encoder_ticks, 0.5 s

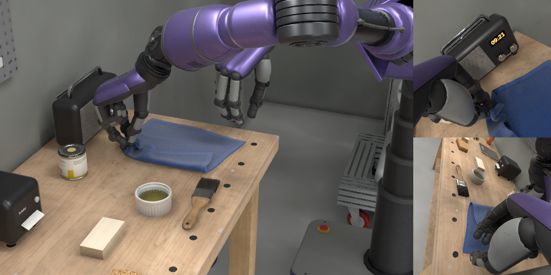R joints 101 -13 -92 98 64 -64 60, 465 380 94, 0 0 -100, 53 85 0, 29, tips 26 54 218, 42 110 219, 11 110 220, -17 71 115, -38 68 104. L joints -32 117 21 113 74 -36 49, 745 563 57, -1 0 -100, -100 6 1, 0, tips 22 -74 217, 41 -86 219, 7 -87 218, -17 -72 99, -38 -72 90. Torso joints 415. Camera -31 2022 940, 31 -82 -48, -94 -35 0
3199,1903,999,3158,2778,1319,2734,29,26,54,218,42,110,219,11,110,220,-17,71,115,-38,68,104,1686,3376,2283,3329,2891,1636,2607,0,22,-74,217,41,-86,219,7,-87,218,-17,-72,99,-38,-72,90,415

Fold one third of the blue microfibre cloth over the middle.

3199,1903,999,3158,2778,1319,2734,30,26,54,218,42,110,219,11,110,220,-17,71,115,-37,69,104,1704,3376,2283,3329,2913,1625,2590,33,27,-51,218,41,-112,220,11,-110,219,-17,-70,114,-37,-69,103,415
